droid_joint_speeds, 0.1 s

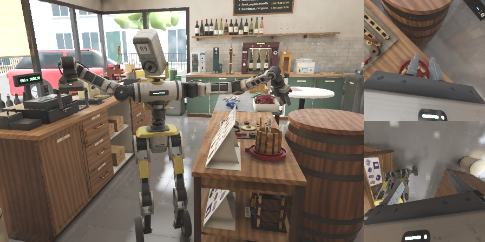R joints 19 121 -4 102 123 -99 8, 303 -452 375, 0 0 -100, 0 -100 0, 110. L joints 85 81 -59 68 -134 106 71, 349 714 319, -7 52 -85, 99 14 1, 27. Torso joints 425. Base. Camera 1626 -203 645, -94 21 -28, 23 97 -2

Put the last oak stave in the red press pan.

[-0.01, 0.00, 0.01, 0.00, 0.00, 0.00, 0.00, 0.00, -0.31, 0.67, -0.09, 0.34, 0.35, -0.10, 0.45, 0.76, 0.000, 0.000, 0.000, 0.00]
